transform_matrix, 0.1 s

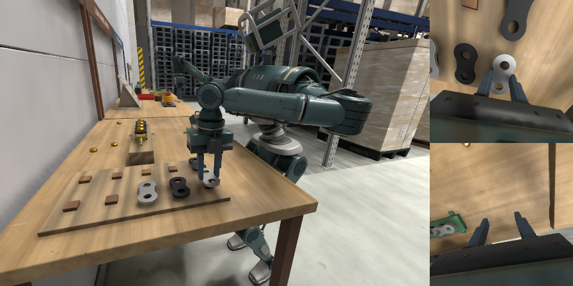R 301 -451 164, 1 1 -100, -19 -98 -1, 55. L 464 317 51, 0 -1 -100, -99 13 0, 34. Base. Camera 674 740 307, -44 -83 -33, -89 46 4
right matrix: 0.981 -0.195 0.009 0.301 -0.195 -0.981 0.008 -0.451 0.007 -0.010 -1.000 0.164; gripper: 0.055
left matrix: -0.127 -0.992 0.003 0.464 -0.992 0.127 -0.012 0.317 0.011 -0.005 -1.000 0.051; gripper: 0.034
base: 0.000 0.000 0.000

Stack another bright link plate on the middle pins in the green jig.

right matrix: 0.981 -0.195 0.009 0.300 -0.195 -0.981 0.008 -0.451 0.007 -0.010 -1.000 0.164
left matrix: -0.128 -0.992 0.003 0.454 -0.992 0.128 -0.011 0.287 0.011 -0.005 -1.000 0.072; gripper: 0.000
